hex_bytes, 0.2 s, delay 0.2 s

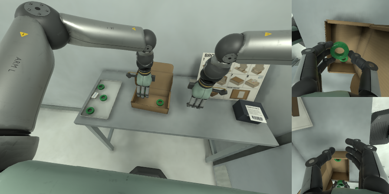R 245 463 346, 3 99 14, -24 14 -96, 27, tips 0 -23 145, 23 22 146, 0 21 146, -23 21 147. L -8 497 435, -1 100 0, 22 1 98, 43, tips 0 28 144, 23 -27 146, 0 -32 147, -23 -19 144. Base. Camera 619, 0 78 62, 100 0 0

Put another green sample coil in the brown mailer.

8038027FE800800800C898008008008008008008008008008008008007D5812807800800800C6B800800800800800800800800800800800800800800800
